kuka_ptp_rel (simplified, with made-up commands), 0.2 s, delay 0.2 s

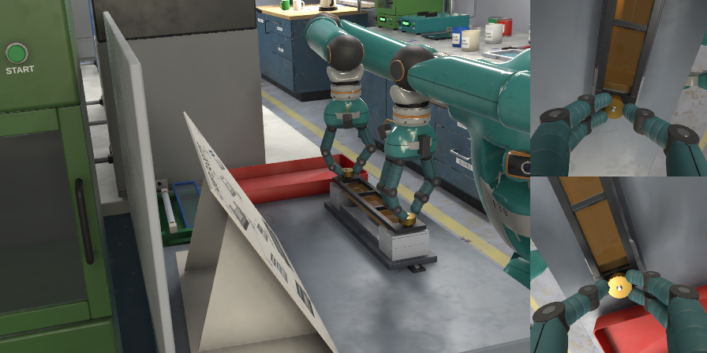R joints 140 105 -94 142 111 -86 100, 337 -274 909, 0 1 -100, 81 -59 0, 18, tips 0 -19 145, 12 16 146, -12 18 146. L joints 126 41 -69 106 -78 95 -97, 420 -20 918, 1 -1 -100, -98 19 -2, 14, tips 0 13 144, 12 -16 147, -12 -20 147. Torso joints 349. Base. Camera 1182 712 1334, -52 -79 -32, -83 56 -6

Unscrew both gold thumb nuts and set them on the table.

R: PTP_REL {A1 -0.76, A2 0.02, A3 0.90, A4 0.02, A5 0.04, A6 -0.25, A7 -9.84}
R: GRIP(2.6)
R: SET_thumb({thumb_x 0.0, thumb_y 3.0, thumb_z -2.5})
R: SET_index({index_x 0.0, index_y -2.9, index_z -1.3})
R: SET_middle({middle_x 0.0, middle_y -1.8, middle_z -1.2})
L: PTP_REL {A1 0.54, A2 0.07, A3 -0.52, A4 -0.07, A5 0.21, A6 -0.29, A7 9.72}
L: GRIP(0.0)
L: SET_thumb({thumb_x 0.0, thumb_y 1.7, thumb_z 0.7})
L: SET_index({index_x 0.0, index_y -2.9, index_z 0.8})
L: SET_middle({middle_x 0.0, middle_y -1.0, middle_z 0.6})
